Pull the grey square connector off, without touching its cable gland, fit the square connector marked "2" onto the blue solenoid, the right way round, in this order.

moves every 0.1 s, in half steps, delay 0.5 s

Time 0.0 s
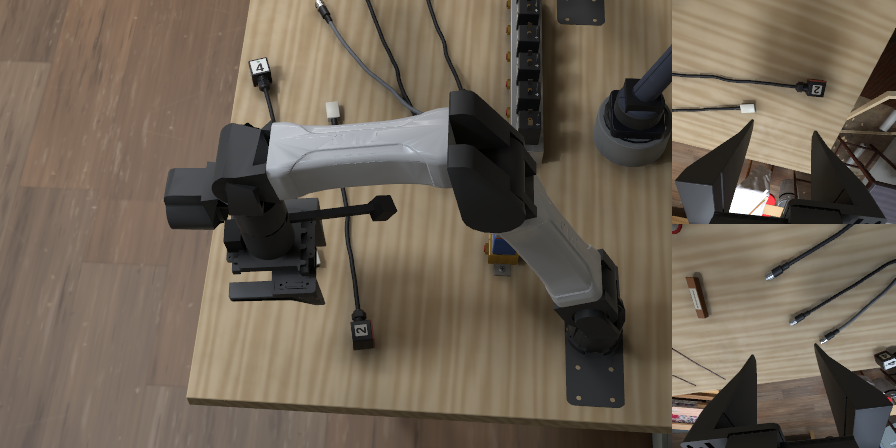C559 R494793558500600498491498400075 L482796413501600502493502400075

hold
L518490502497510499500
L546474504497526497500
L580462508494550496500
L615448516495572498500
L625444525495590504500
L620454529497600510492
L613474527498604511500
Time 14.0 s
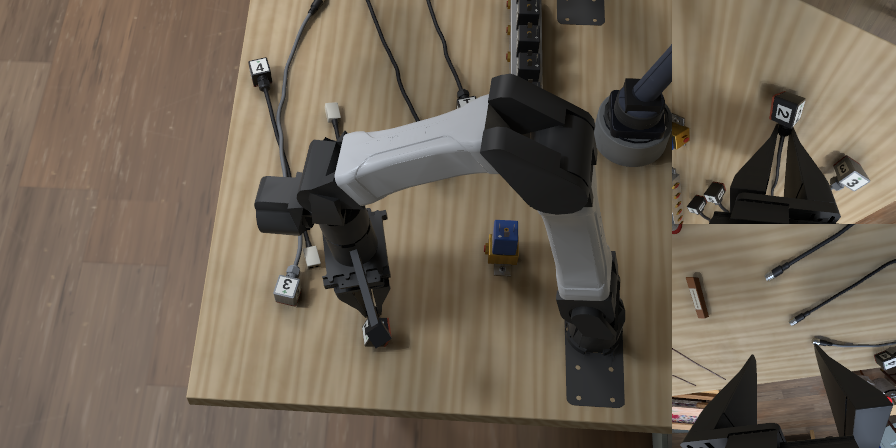C559 R494793558500600498491498400075 L497814410502600502400502497015

L462504506503496570500
L465508509505496569500
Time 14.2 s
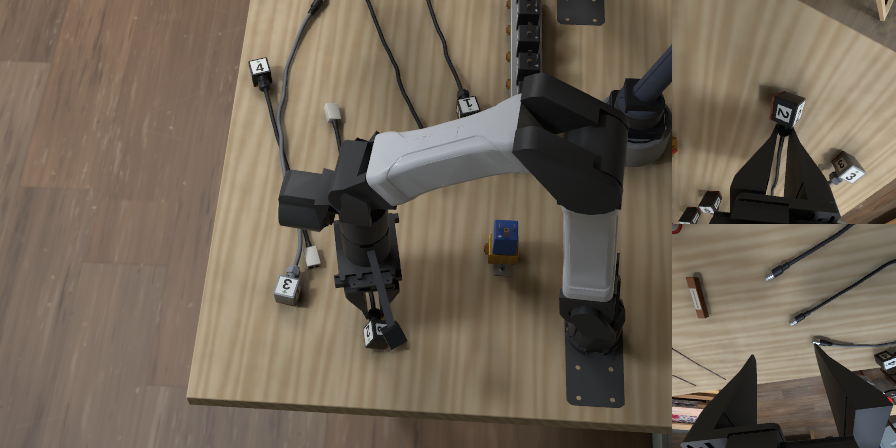C559 R494793558500600498491498400075 L497814410488599501401488497015

L472516511507496564500
L483522513508498561500
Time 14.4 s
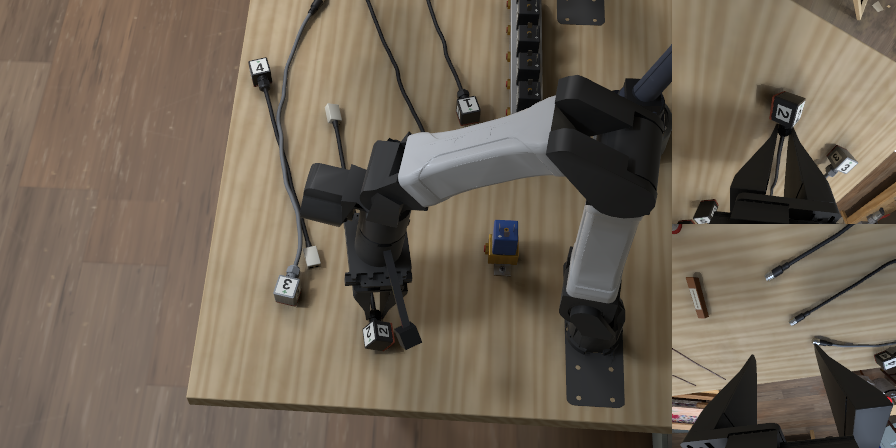C559 R494793558500600498491498400075 L497813410474596500404474496015

L494532513508500555500
L505546513503506546500
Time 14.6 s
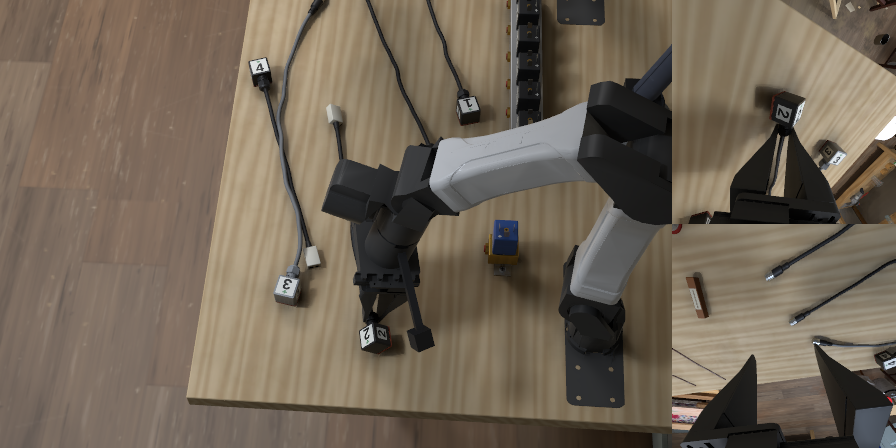C559 R494793558500600498491498400075 L495812409458591498409458496015

L513560512501508532500
L520570512501510515500
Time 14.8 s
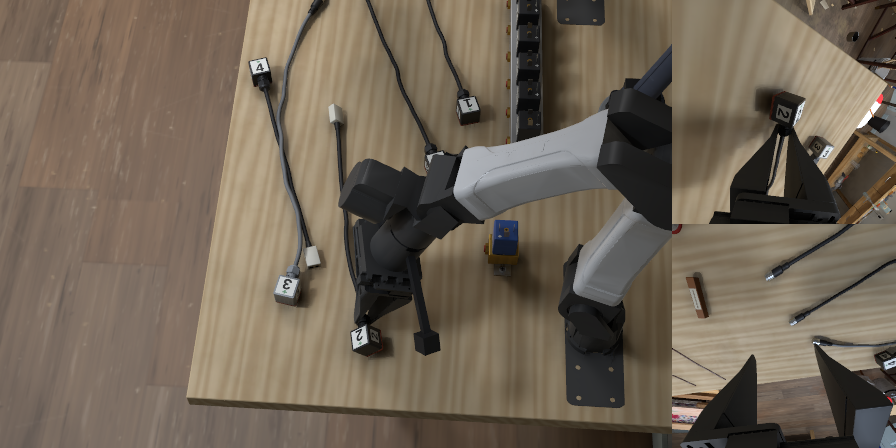C559 R494793558500600498491498400075 L492811409440580496420440496015

L527576509502510499500
L537582507
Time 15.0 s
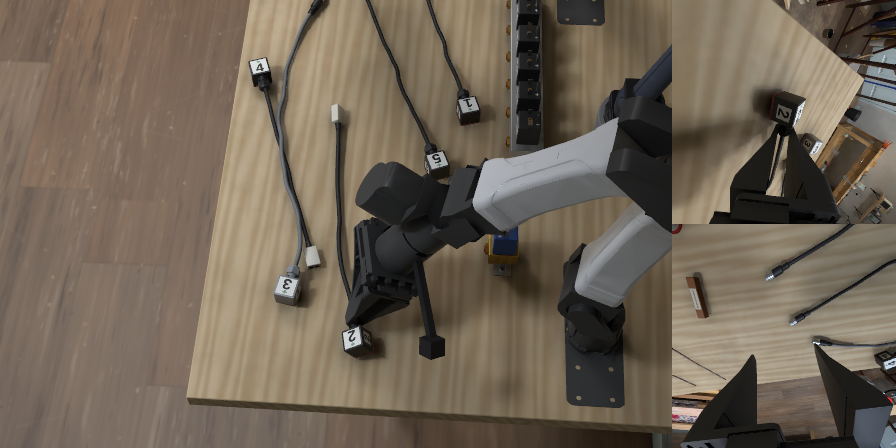C559 R494793558500600498491498400075 L491811409430571495429430495015

L543584507
hold
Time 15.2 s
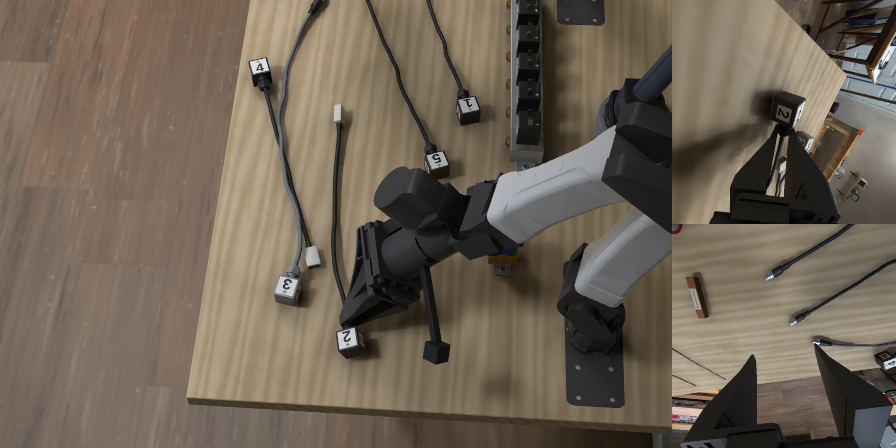C559 R494793558500600498491498400075 L489811409418558494442418496015

L552584506500510468500
hold
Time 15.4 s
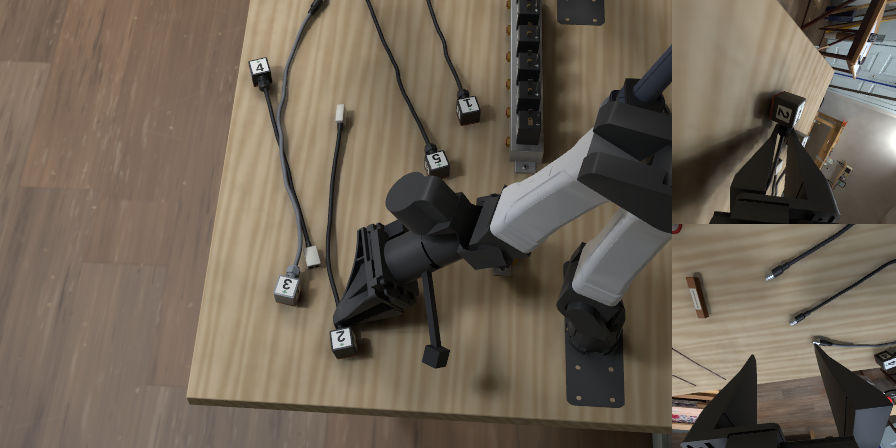C559 R494793558500600498491498400075 L488811409414551494449414496015

hold
hold
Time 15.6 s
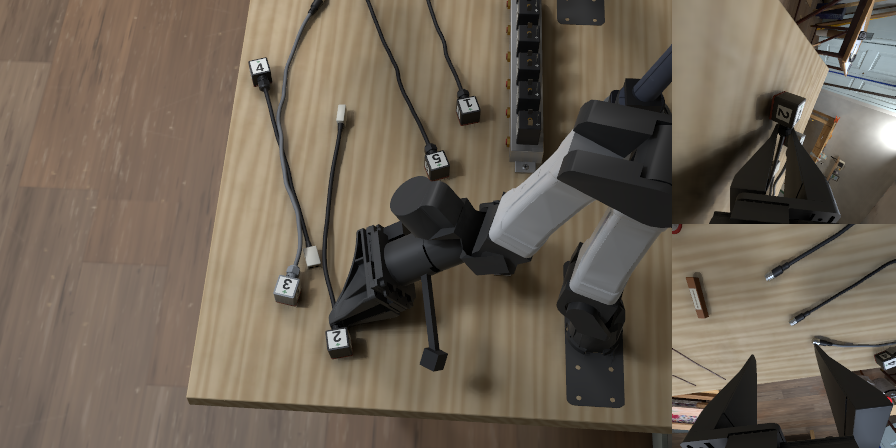C559 R494793558500600498491498400075 L487811409413548494452412496015

L534560504499508475500
L519538504500504483510
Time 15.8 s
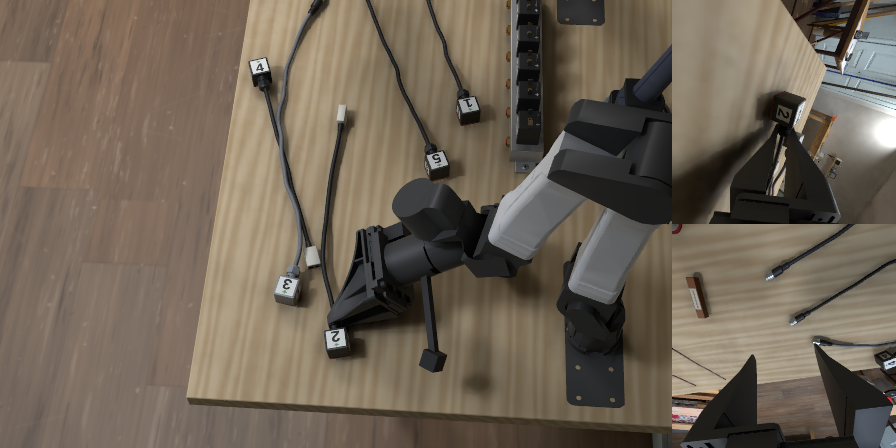C559 R494793558500600498491498400075 L487811409412547495453412496015

L517534504501504485508
L515532505
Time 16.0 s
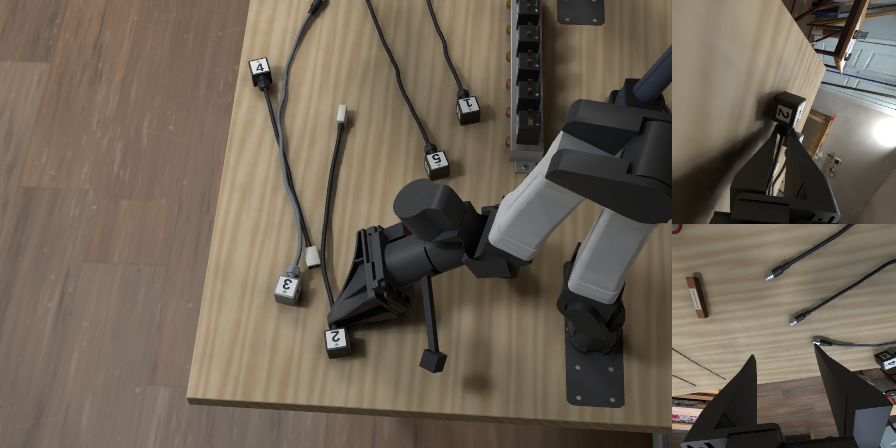C559 R494793558500600498491498400075 L487811409412547495454411496015

hold
hold
hold
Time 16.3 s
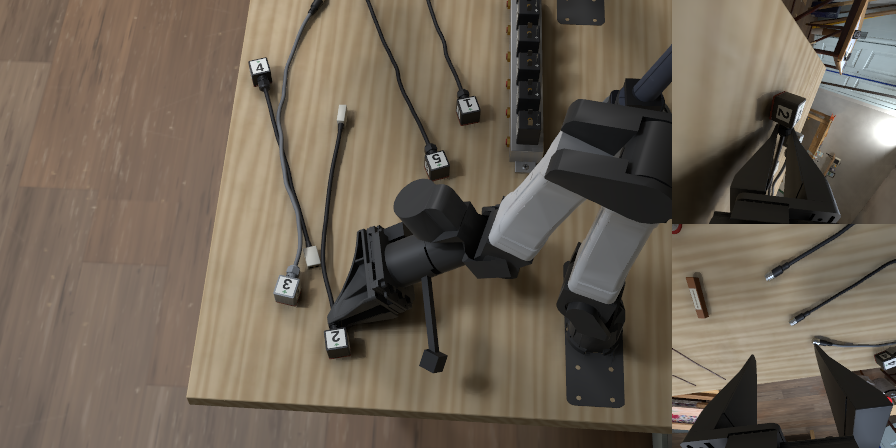C559 R494793558500600498491498400075 L487811409412547494453412496024

L523520500498500490500
L530504495499496492503
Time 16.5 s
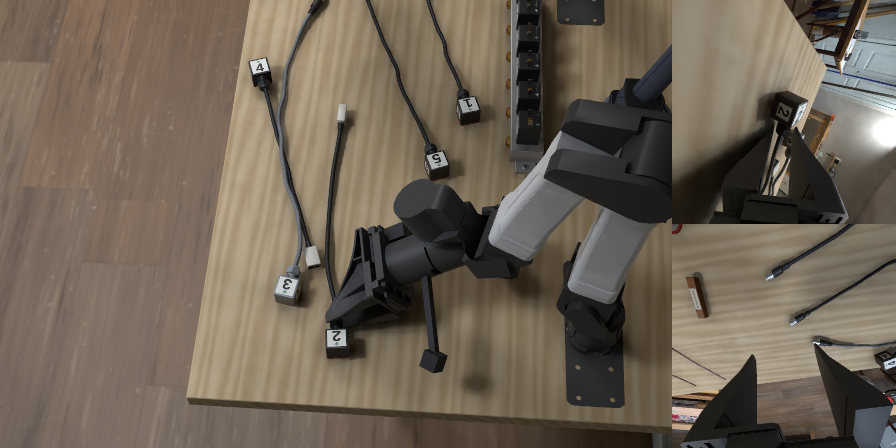C559 R494793558500600498491498400075 L487811409412547494454411496023

L531486497501498487500
L531476497501502476505
L522478491499502464500
L515494490493506449504
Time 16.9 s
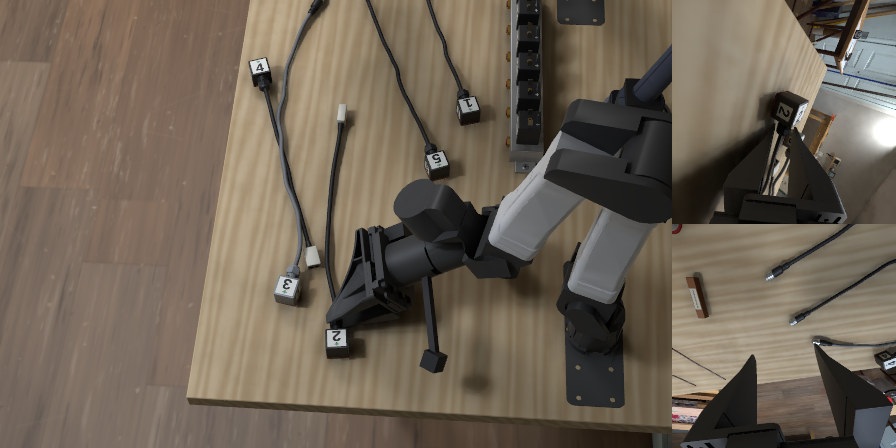C559 R494793558500600498491498400075 L487811409412546494454411496023

L510510488490508435500
L516524481489508427503
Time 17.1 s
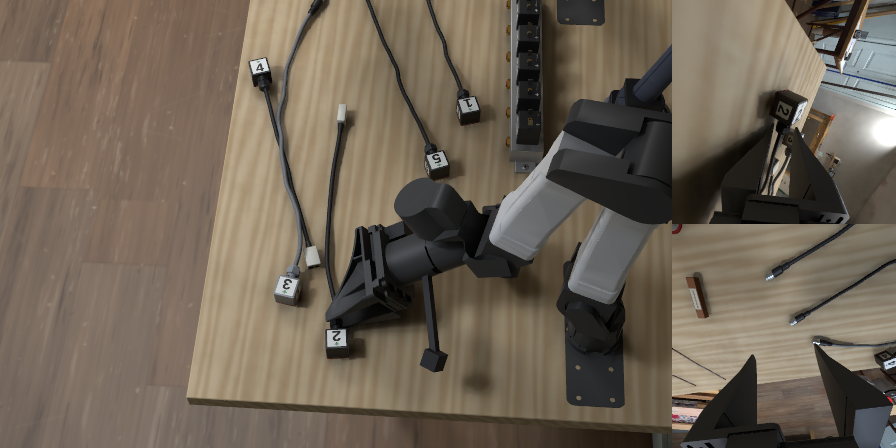C559 R494793558500600498491498400075 L488809410412547495453412496026

L523530481492508422500
L526532484495508419504
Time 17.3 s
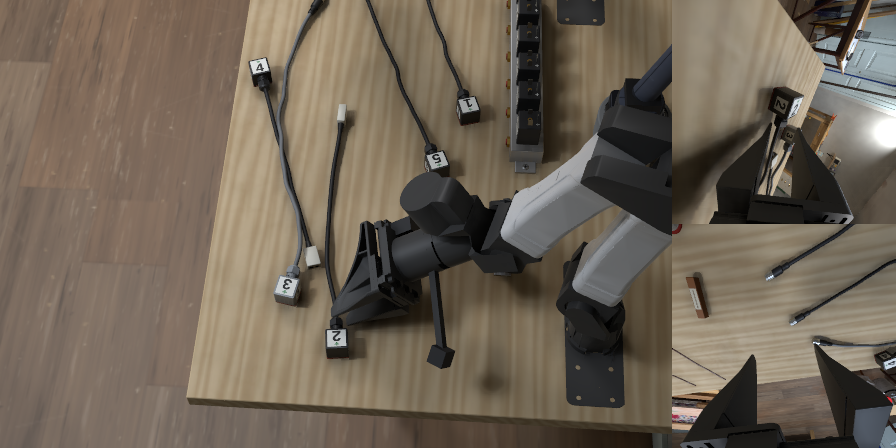C559 R494793558500600498491498400075 L489806409413549495451413495031

L528536485498508417500
L533536485503506418503
